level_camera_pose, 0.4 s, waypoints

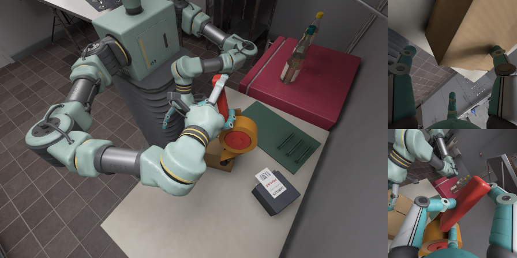R 39 350 328, 35 23 91, 91 -33 -27, 63, tips 0 0 133, 50 32 146, -51 30 147. L -85 628 437, -9 89 -45, 69 -27 -67, 142, tips 0 83 146, 71 -41 147, -71 -41 146. Base. Camera 754, -5 83 55, 100 6 0
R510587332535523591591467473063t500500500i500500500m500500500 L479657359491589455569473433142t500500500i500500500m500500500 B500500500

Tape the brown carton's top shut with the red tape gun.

R534590331539499592591482462060t500518481i494484500m505486500 L479660360488591460570479431133t500485505
